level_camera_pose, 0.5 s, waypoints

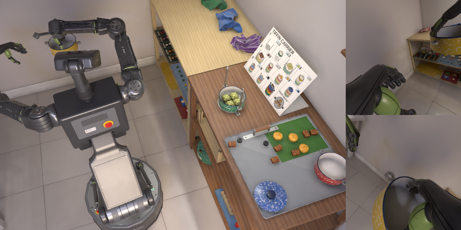R -658 1179 1383, 1 100 0, -37 0 93, 96, tips 13 -9 122, 21 116 118, 4 112 120, -12 117 116, -27 113 96. L -892 1219 1353, 46 89 4, -28 19 -94, 60, tips 15 -9 125, 21 -85 125, 4 -84 125, -12 -85 122, -27 -87 109. Base. Camera 2286, -3 80 60, 100 4 0
R336795596501600500463500593096t500500500i500500500m500500500r500500500l500500500 L277805588546589504472519406060t500500500i500500500m500500500r500500500l500500500 B500500500

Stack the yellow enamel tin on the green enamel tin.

R336795596500600500463500593096t502486495i500501500m500506498r499502498l499503497 L277804588546589504472518406060 B490452402
